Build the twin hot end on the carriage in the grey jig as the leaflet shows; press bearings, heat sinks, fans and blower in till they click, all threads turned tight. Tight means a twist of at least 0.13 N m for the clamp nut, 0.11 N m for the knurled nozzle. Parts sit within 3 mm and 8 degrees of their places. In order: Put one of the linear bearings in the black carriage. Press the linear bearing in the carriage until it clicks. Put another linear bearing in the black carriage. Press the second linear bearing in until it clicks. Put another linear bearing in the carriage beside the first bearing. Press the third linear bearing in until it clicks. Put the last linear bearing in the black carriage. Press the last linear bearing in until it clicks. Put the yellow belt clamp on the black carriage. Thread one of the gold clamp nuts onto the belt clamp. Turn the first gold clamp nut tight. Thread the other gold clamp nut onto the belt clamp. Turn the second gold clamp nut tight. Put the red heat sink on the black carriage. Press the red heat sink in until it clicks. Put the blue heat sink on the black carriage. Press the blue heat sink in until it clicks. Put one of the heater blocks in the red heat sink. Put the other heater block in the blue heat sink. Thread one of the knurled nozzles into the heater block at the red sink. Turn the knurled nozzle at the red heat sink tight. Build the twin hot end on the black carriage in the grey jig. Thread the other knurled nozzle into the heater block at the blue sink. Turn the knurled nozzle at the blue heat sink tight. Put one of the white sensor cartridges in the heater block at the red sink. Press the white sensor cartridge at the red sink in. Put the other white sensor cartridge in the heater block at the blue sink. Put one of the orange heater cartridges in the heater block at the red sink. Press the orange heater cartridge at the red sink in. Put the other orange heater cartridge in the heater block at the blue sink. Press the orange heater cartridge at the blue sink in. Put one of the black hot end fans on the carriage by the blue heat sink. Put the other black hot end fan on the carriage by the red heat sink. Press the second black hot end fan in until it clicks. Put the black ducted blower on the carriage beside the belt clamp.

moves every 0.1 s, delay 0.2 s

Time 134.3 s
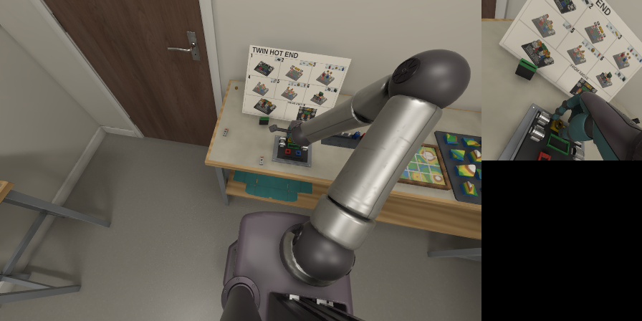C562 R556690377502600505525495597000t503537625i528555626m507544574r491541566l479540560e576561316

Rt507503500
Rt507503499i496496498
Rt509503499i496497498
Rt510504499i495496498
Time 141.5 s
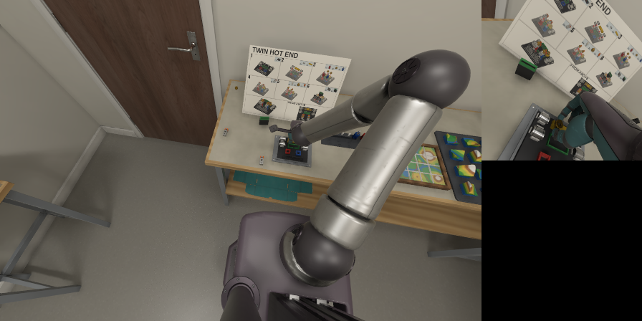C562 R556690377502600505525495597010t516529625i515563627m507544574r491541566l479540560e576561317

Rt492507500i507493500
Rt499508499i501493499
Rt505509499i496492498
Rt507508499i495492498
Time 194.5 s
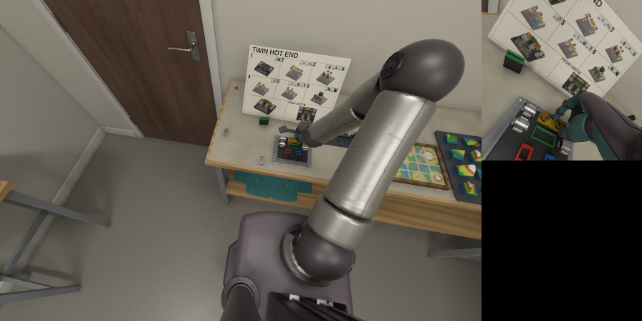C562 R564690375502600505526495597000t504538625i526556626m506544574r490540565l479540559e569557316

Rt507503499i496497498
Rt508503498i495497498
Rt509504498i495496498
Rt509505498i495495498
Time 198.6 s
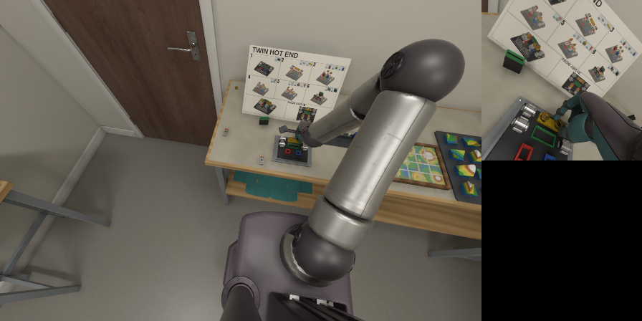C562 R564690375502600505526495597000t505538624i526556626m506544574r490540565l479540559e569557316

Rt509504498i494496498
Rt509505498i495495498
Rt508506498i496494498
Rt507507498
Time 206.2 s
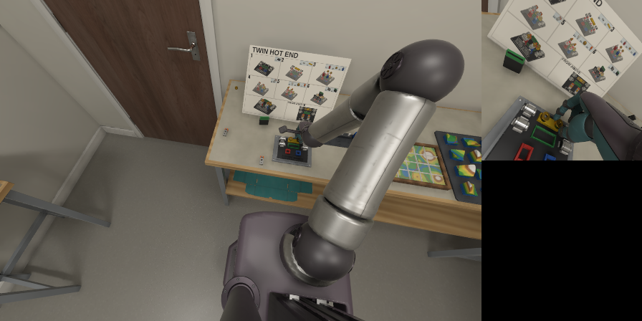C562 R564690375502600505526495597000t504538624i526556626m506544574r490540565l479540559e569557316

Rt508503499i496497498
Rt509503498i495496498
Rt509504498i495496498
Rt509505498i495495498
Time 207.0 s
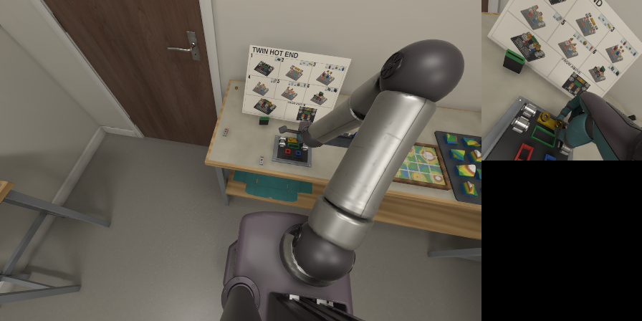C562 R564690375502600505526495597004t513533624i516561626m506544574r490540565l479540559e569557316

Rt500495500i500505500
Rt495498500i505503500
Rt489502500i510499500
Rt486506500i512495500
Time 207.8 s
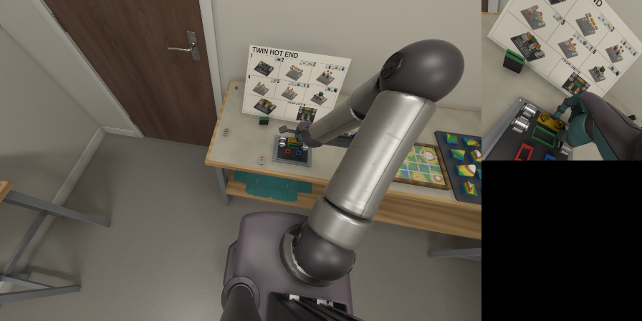C562 R564690375502600505526495597004t502533625i528561626m506544574r490540565l479540559e569557316

Rt507504500i496495499
Rt506503499
Rt507503499i497496498
Rt508503499i496497498
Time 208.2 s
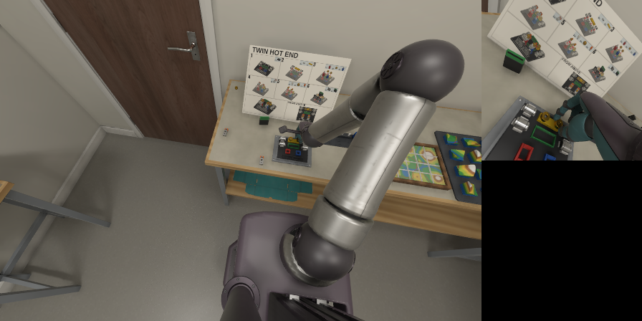C562 R564690375502600505526495597000t504538625i525556626m506544574r490540565l479540559e569557316

Rt508503499i495497498
Rt509504498i495496498
Rt509505498i495495498
Rt509506498
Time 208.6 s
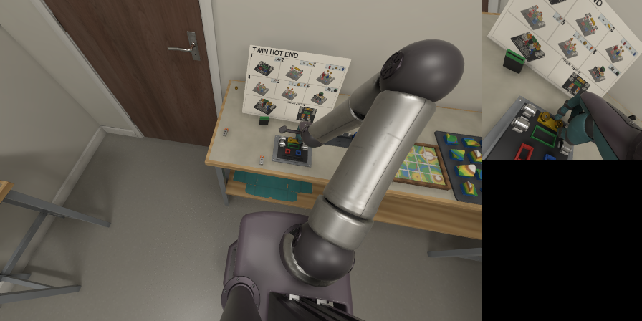C562 R564690375502600505526495597001t507536625i522559626m506544574r490540565l479540559e569557316

Ri498494498
Rt504499500i499501500
Rt503496500i499504500
Rt501495500i499505500
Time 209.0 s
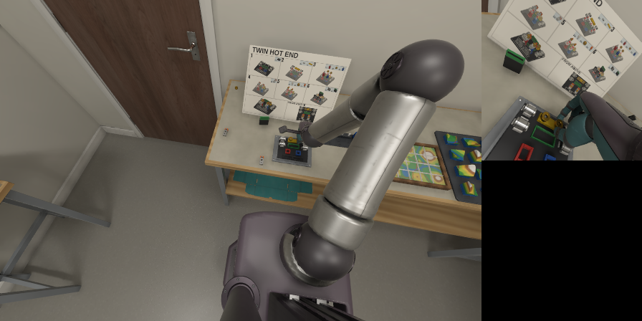C562 R564690375502600505526495597004t514533624i516561626m506544574r490540565l479540559e569557316

Rt496497500i502503500
Rt491500500i508500500
Rt487504500i512496500
Rt488507500i511494500
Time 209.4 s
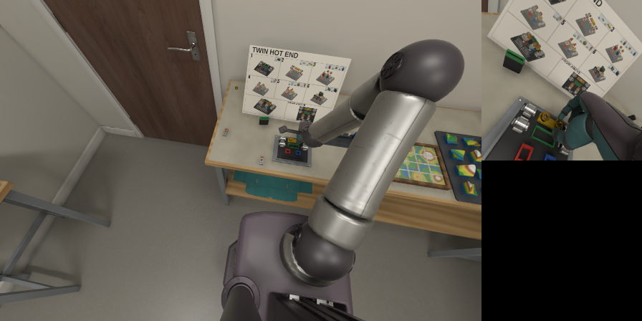C562 R564690375502600505526495597010t516529625i515564626m506544574r490540565l479540559e569557316

Rt494507500i505493500
Rt501508499i499493499
Rt506509499i495492498
Rt508506499
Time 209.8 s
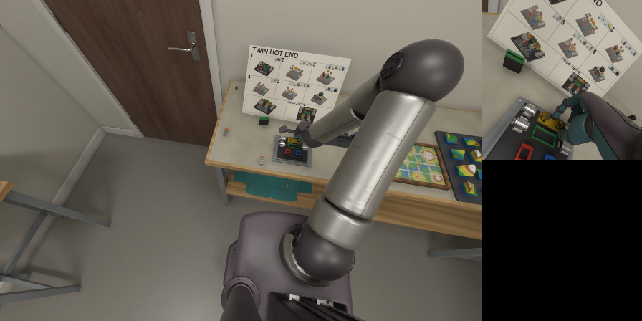C562 R564690375502600505526495597003t502534625i529560626m506544574r490540565l479540559e569557316

hold
Rt506503500i497496499
Rt507503499i496497498
Rt508503499i495497498
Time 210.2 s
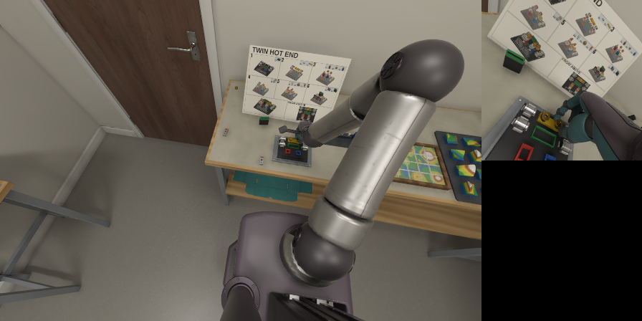C562 R564690375502600505526495597000t505538624i525556626m506544574r490540565l479540559e569557316

Rt509503498i495496498
Rt509504498i495495498
Rt509505498i496495498
Rt508507498
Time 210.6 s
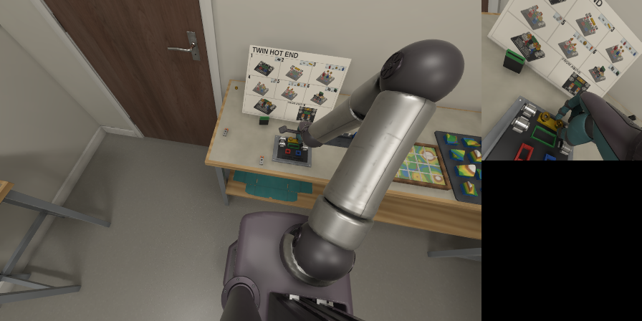C562 R564690375502600505526495597001t507536624i521559626m506544574r490540565l479540559e569557316

Rt504500500i498501500
Rt503497500i499503500
Rt502495500i499505500
Rt499496500i501504500
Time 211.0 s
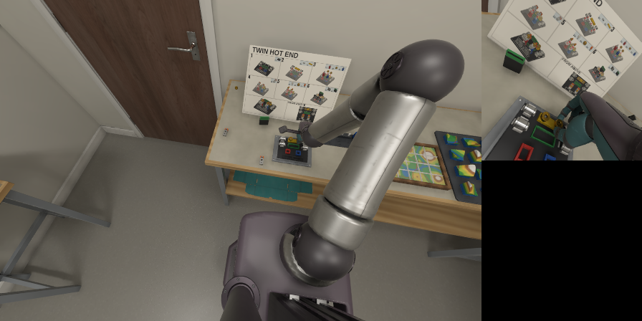C562 R564690375502600505526495597004t515533624i516561626m506544574r490540565l479540559e569557316

Rt493499500i506502500
Rt488503500i511497500
Rt487506500i512494500
Rt492507500i508493500
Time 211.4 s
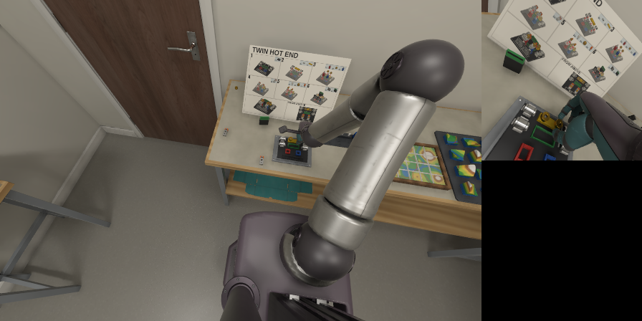C562 R564690375502600505526495597011t514529624i517565626m506544574r490540565l479540559e569557316

Rt499508500i501493499
Rt504508499i496492498
Rt507508499i495492498
Rt506504499i496496499
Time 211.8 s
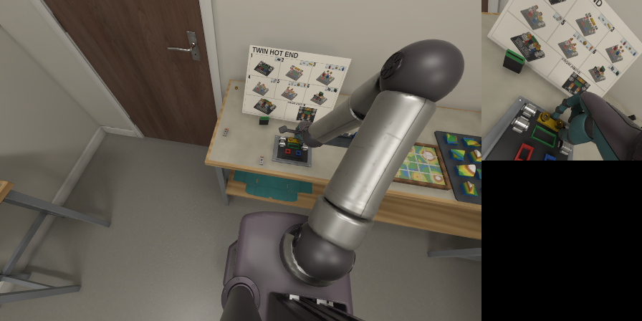C562 R564690375502600505526495597000t502536624i529558626m506544574r490540565l479540559e569557316

Rt506503500
Rt507503500i497497499
Rt508503499i496497498
Rt509503498i495497498
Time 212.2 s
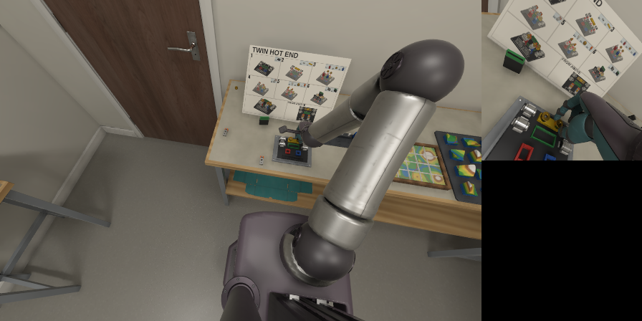C562 R564690375502600505526495597000t505538624i524556626m506544574r490540565l479540559e569557316

Rt510504498i495496498
Rt509505498i495495498
Rt508506498
hold
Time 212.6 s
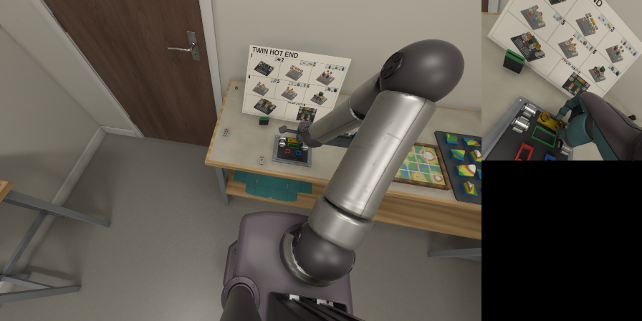C562 R564690375502600505526495597003t509534624i520560626m506544574r490540565l479540559e569557316

Rt503499500i499502500
Rt502496500i499505500
Rt501495500
R500500499t496497500i504503500
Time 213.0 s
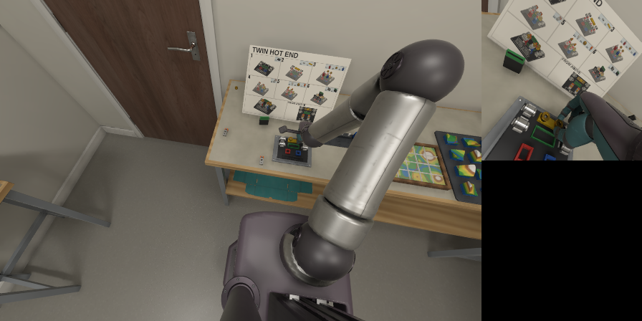C562 R564690375502600505526495597005t515533624i516561626m506544574r490540565l479540559e569557316

Rt490501500i509499500
Rt486505500i512495500
Rt489507500i509493500
Rt496507500i504493500
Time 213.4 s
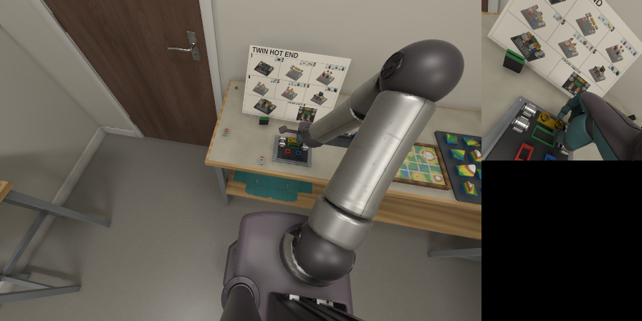C562 R564690375502600505526495597011t512529624i519565626m506544574r490540565l479540559e569557316

Rt503508500i498493499
Rt507508499i496492498
Rt507505500i496495499
hold
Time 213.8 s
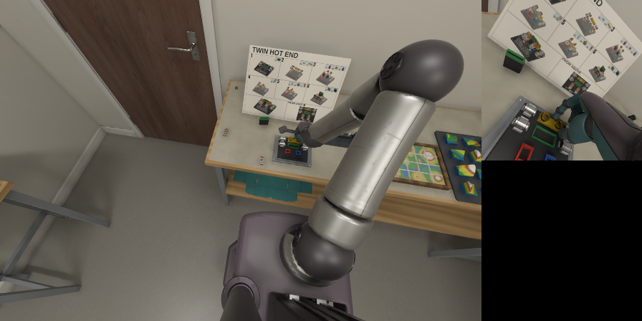C562 R564690375502600505526495597000t503537624i527557626m506544574r490540565l479540559e569557316

Rt506503499i496496498
Rt507503499i496497498
Rt508503498i495497498
Rt509504498i495496498
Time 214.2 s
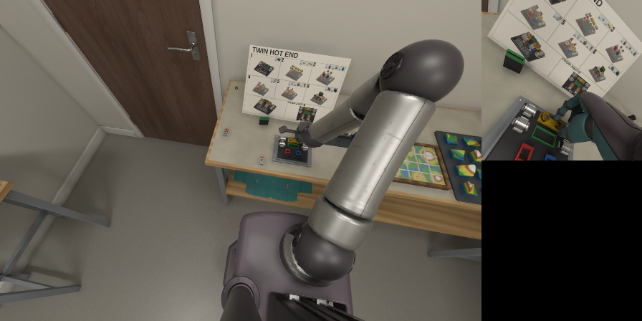C562 R564690375502600505526495597000t505537625i524557626m506544574r490540565l479540559e569557316

Rt509505498i495495498
Rt509506498
hold
Rt504499500i498501500
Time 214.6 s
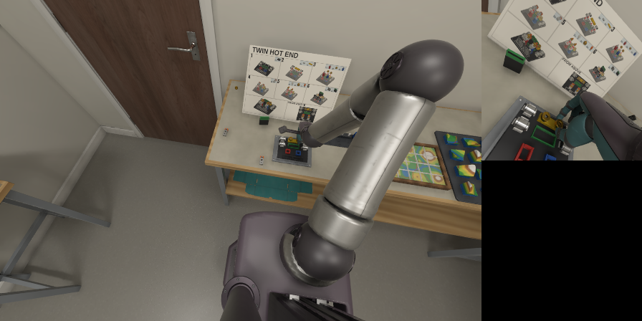C562 R564690375502600505526495597003t511534624i517560626m506544574r490540565l479540559e570557316

Rt503497500i499504500
Rt502495500i499505500
Rt498496500i502503500
Rt492499500i507501500
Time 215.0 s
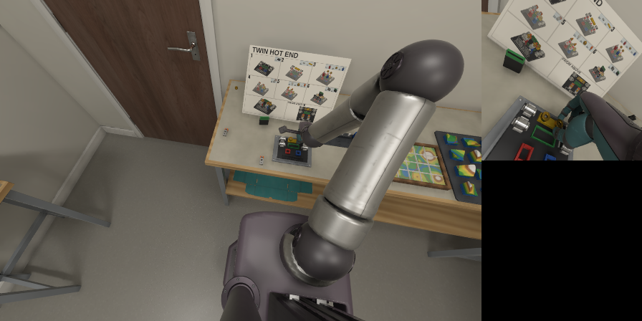C562 R564690375502600505526495597007t516532624i515563626m506544574r490540565l479540559e569557316

Rt487504500i511497500
Rt487507500i512494500
Rt493507500i507493500
Rt500508500i500492499
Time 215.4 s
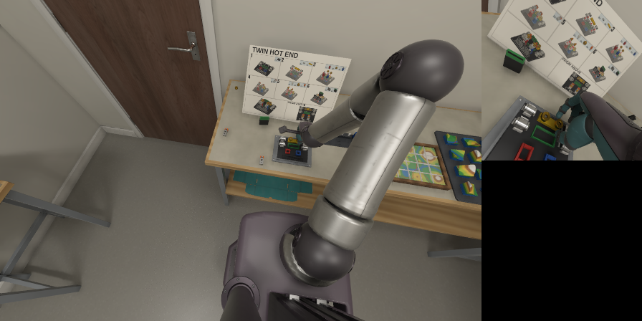C562 R564690375502600505526495597008t507531624i524563626m506544574r490540565l479540559e569557316

Rt505508499i495492498
Rt507508499i495492498
Rt506504500i496496499
Rt506503500
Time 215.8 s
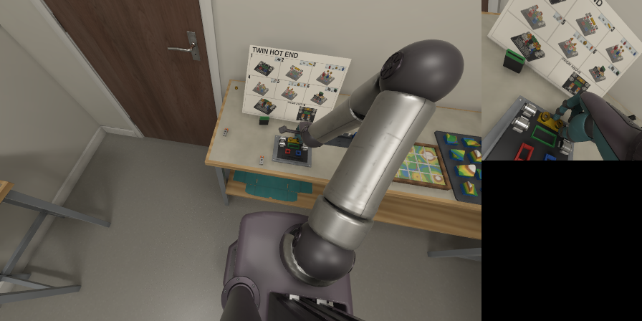C562 R564690375502600505526495597000t504538624i526556625m506544574r490540565l479540559e569557316

Rt507503499i496497498
Rt508503499i496497498
Rt509503498i495497498
Rt509504498i495496498
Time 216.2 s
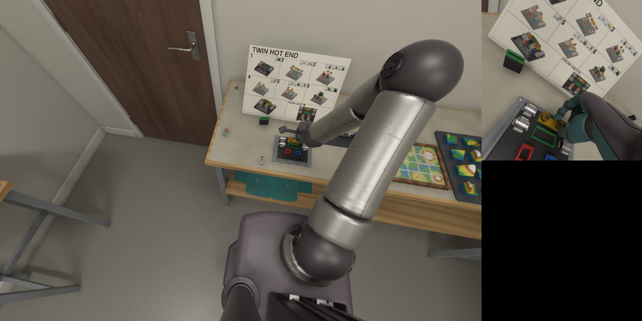C562 R564690375502600505526495597000t506537625i523558626m506544574r490540565l479540559e569557316

Rt509505498i495495498
Rt508506498
hold
Rt503498500i499502500
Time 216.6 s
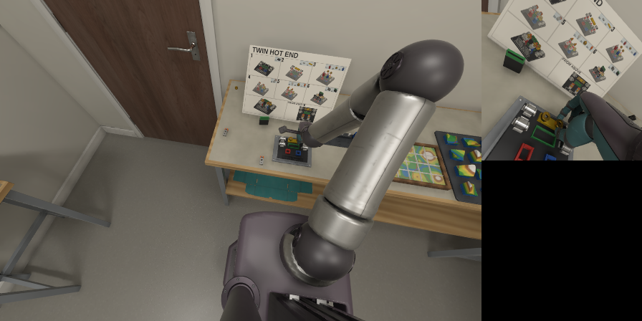C562 R564690375502600505526495597004t512534624i516561626m506544574r490540565l479540559e570557316

Rt502495500i499505500
Rt500495500i500504500
Rt494498500i505502500
Rt489502500i510499500
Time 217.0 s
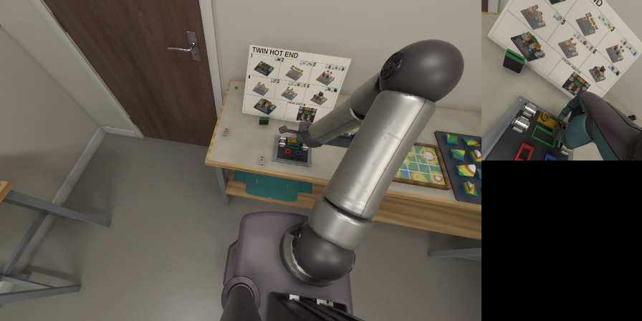C562 R564690375502600505526495597008t516531624i515563626m506544574r490540565l479540559e569557316

Rt486506500i512495500
Rt491507500i509494500
Rt498507500i503493500
Rt504508500i497492499
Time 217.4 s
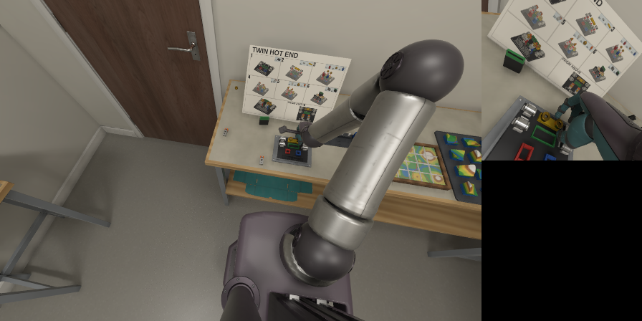C562 R564690375502600505526495597006t504532625i526562626m506544574r490540565l479540559e569557316

Rt506508499i495492498
Rt506505500i496495499
Rt506504499
Rt507503499i497496498
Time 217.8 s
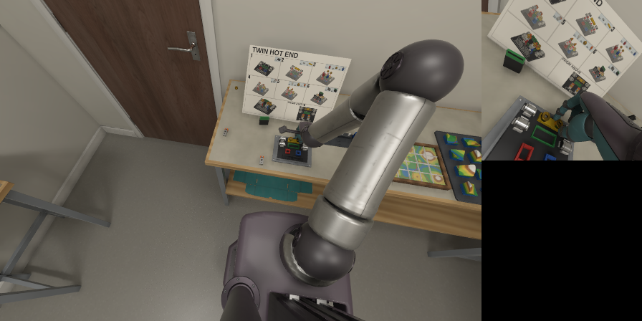C562 R564690375502600505526495597000t504538625i525556626m506544574r490540565l479540559e569557316

Rt508503499i496497498
Rt509503499i495497498
Rt509504498i495496498
Rt509505498i495495498
Rt508506498
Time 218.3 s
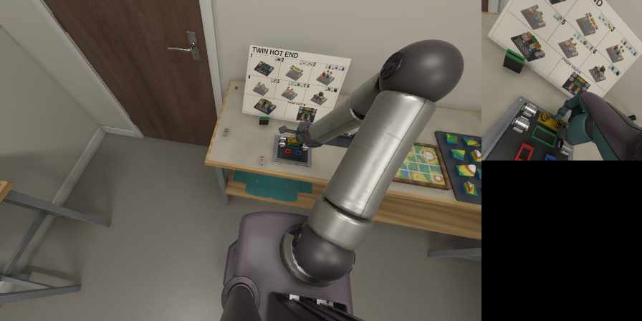C562 R564690375502600505526495597001t507535625i522559626m506544574r490540565l479540559e569557316

Rt507507498
Rt504499500i499501500
Rt503496500i499504500
Rt501495500i499505500
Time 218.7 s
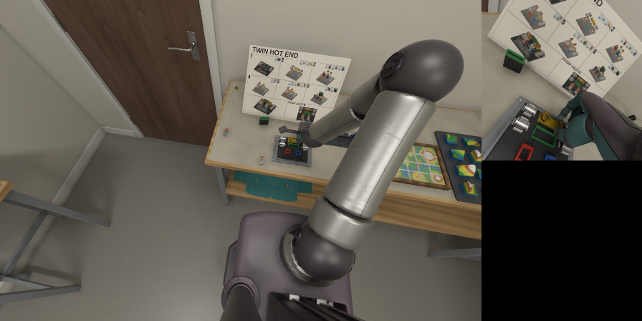C562 R564690375502600505526495597004t514533624i516561626m506544574r490540565l479540559e569557316

Rt496497500i502503500
Rt491500500i508500500
Rt487504500i512496500
Rt488506500i511494500
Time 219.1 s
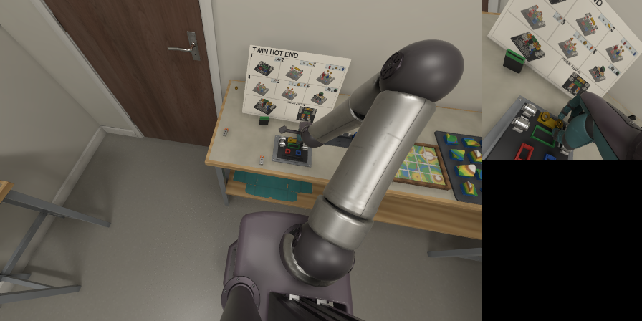C562 R564690375502600505526495597010t516529625i516565626m506544574r490540565l479540559e569557316

Rt494507499i505493499
Rt502508500i499492499
Rt506509499i495492498
Rt507506500
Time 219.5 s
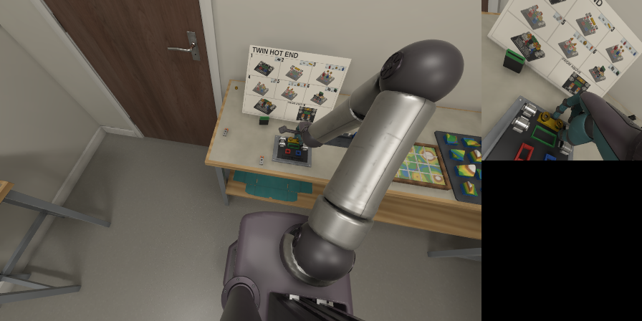C562 R564690375502600505526495597003t502534625i529560626m506544574r490540565l479540559e569557316

hold
Rt506503499i497496498
Rt507503499i496497499
Rt508503499i495497499
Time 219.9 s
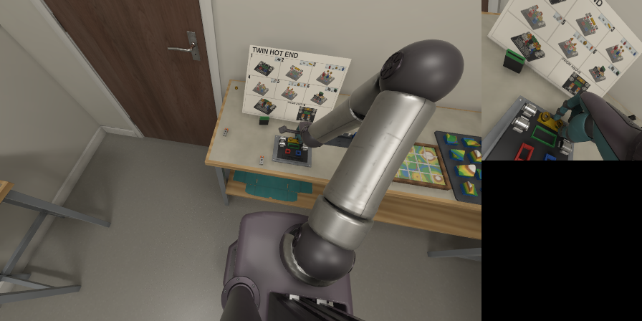C562 R564690375502600505526495597000t505538625i525556626m506544574r490540565l479540559e569557316

Rt509504498i495497498
Rt509504498i495495498
Rt509505498i496495498
Rt508506498
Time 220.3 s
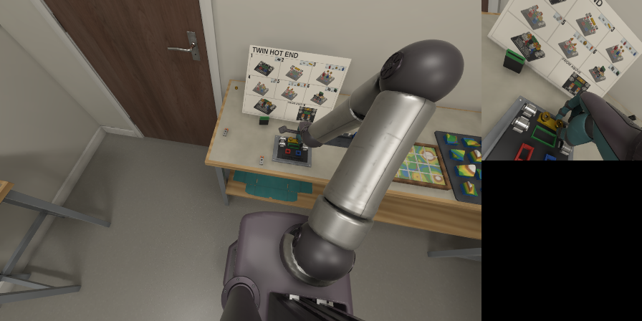C562 R564690375502600505526495597002t509535624i520560626m506544574r490540565l479540559e569557316

Rt505500500i498500500
Rt503497500i499503500
Rt502495500i499505500
Rt499496500i501504500
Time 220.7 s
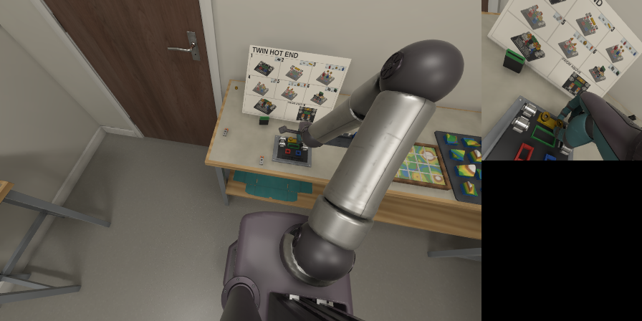C562 R564690375502600505526495597005t515533624i516561626m506544574r490540565l479540559e570557316

Rt493498500i506502500
Rt488503500i511497500
Rt487506500i512494500
Rt491507500i507493499
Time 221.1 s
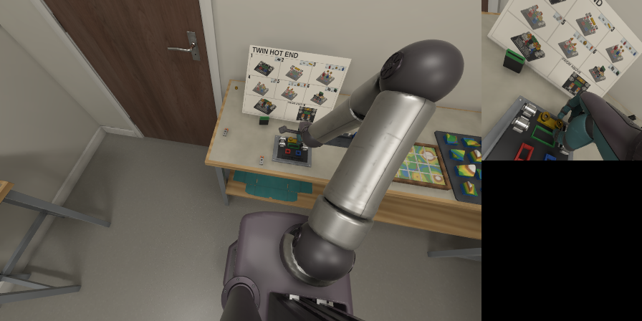C562 R564690375502600505526495597011t512529624i519565626m506544574r490540565l479540559e569557316

Rt499508500i501493499
Rt504509499i496492498
Rt507508499i496492498
Rt506504500i496496499
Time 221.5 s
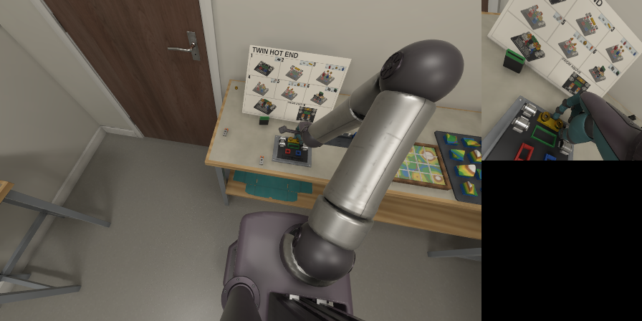C562 R564690375502600505526495597000t503537625i527557625m506544574r490540565l479540559e569557316

Rt506503500
Rt507503499i496497499
Rt508503499i496497499
Rt509503498i496497498
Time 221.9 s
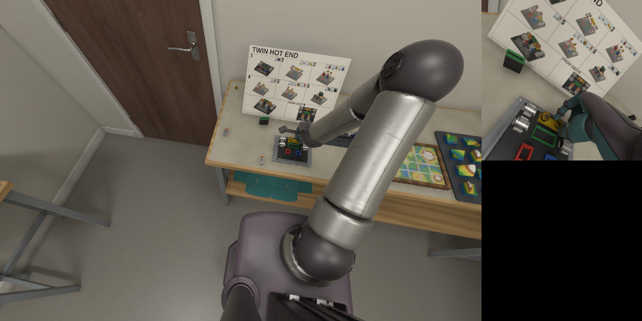C562 R564690375502600505526495597000t505537625i524557626m506544574r490540565l479540559e569557316

Rt509504498i495496498
Rt509505498i495495498
Rt508506498
hold
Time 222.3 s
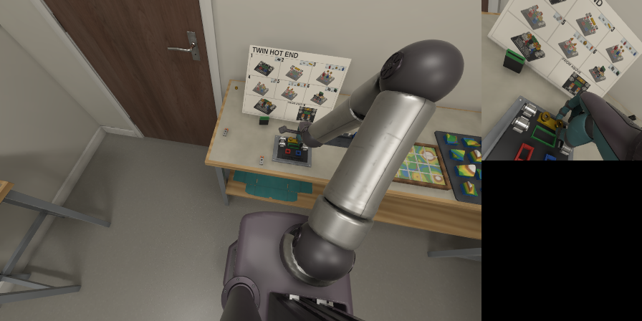C562 R564690375502600505526495597003t510534624i519560626m506544574r490540565l479540559e569557316

Rt503499500i499502500
Rt502495500i499504500
Rt500495500i499504500
Rt496497500i504503500
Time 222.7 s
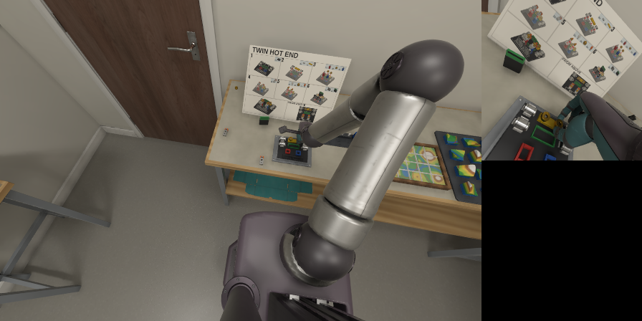C562 R564690375502600505526495597005t515533624i515562626m506544574r490540565l479540559e570557316

Rt490501500i509500500
Rt487505500i513496500
Rt490507500i510493500
Rt496507500i504493499
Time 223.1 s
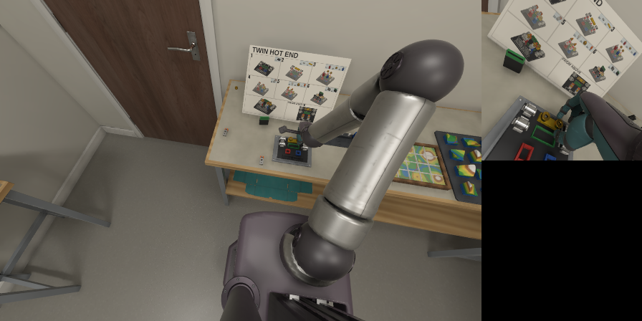C562 R564690375502600505526495597010t510530624i521565626m506544574r490540565l479540559e569557316

Rt503508500i498492499
Rt506508499i495492498
Rt507505500i496495499
Ri497496499
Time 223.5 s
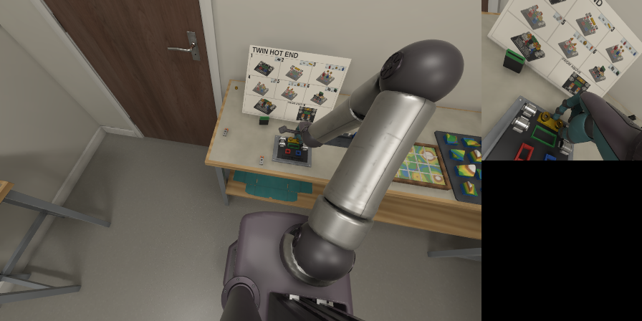C562 R564690375502600505526495597000t504537625i527556626m506544574r490540565l479540559e569557316

Rt506504499i497496498
Rt507503499i496497498
Rt508503498i495497498
Rt509504498i495496498
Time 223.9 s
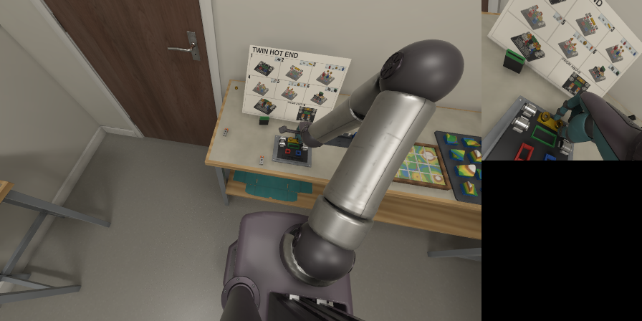C562 R564690375502600505526495597000t505537625i524557626m506544574r490540565l479540559e569557316

Rt509505498i495495498
Rt509506498i496495498
hold
Rt504499500i498501500
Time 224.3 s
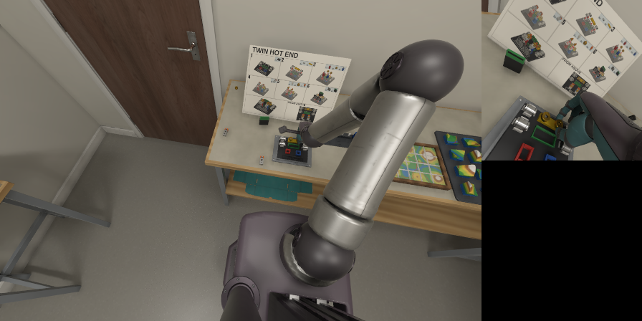C562 R564690375502600505526495597003t511534624i518560626m506544574r490540565l479540559e570557316

Rt503496500i499503500
Rt502495500i499504500
Rt498497500i502503500
Rt492499500i507501500
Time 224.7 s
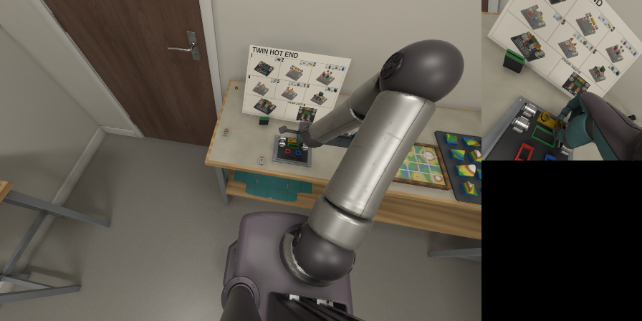C562 R564690375502600505526495597007t516531624i515563626m506544574r490540565l479540559e569557316

Rt487504500i511497500
Rt487506500i511494500
Rt493507500i506494500
Rt500508500i500493499
